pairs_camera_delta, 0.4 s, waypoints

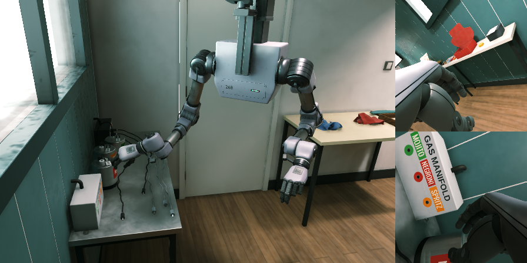R -384 172 1443, -51 60 62, -79 -4 -61, 34, tips 15 23 124, 23 71 125, 5 71 125, -11 40 66, -27 38 60. L 352 267 1148, -17 98 10, 54 1 84, 34, tips 15 -23 124, 23 -72 125, 5 -72 125, -11 -40 66, -27 -38 60. Base. Camera 878, 3 -92 -38

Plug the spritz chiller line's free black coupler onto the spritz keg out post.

R: position x=+29 y=+97 z=-94 rotation rx=-15.7 ry=+15.5 rz=-12.8 grip=+1 thumb thumb_x=+0 thumb_y=+0 thumb_z=+1 index index_x=+0 index_y=+0 index_z=+0 middle middle_x=+0 middle_y=+0 middle_z=+0 ring ring_x=+0 ring_y=+0 ring_z=-1 little little_x=+0 little_y=+0 little_z=-1 | L: position x=+0 y=+0 z=+0 rotation rx=+0.1 ry=+0.0 rz=+0.1 grip=+1 thumb thumb_x=+0 thumb_y=+0 thumb_z=+0 index index_x=+0 index_y=+0 index_z=+0 middle middle_x=+0 middle_y=+0 middle_z=+0 ring ring_x=+0 ring_y=+0 ring_z=+0 little little_x=+0 little_y=+0 little_z=+0 | base forward=+0 left=+0 turn_left=+0.0
